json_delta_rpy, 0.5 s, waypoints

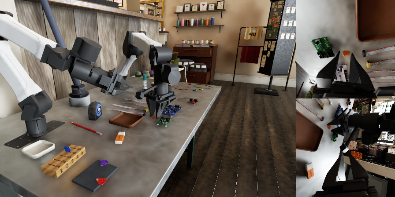R 348 -142 148, 74 51 -45, 28 36 89, 16. L 411 -37 15, 3 5 -100, -88 47 -1, 33. Camera 640 -731 325, -33 89 -31, 94 35 0

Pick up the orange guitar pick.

{"right": {"position": {"x": 0.2, "y": -0.2, "z": 0.0}, "rotation": {"roll": 0.0, "pitch": 0.0, "yaw": -0.1}}, "left": {"position": {"x": -1.0, "y": -0.1, "z": -2.4}, "rotation": {"roll": -1.8, "pitch": 1.3, "yaw": -1.8}}}
